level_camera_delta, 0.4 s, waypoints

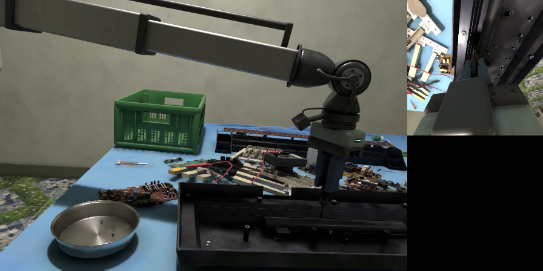R 277 236 574, 0 100 0, 45 0 -89, 18. Camera 342, 2 26 97, 100 -8 0

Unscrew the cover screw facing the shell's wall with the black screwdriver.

R503505499500395500492
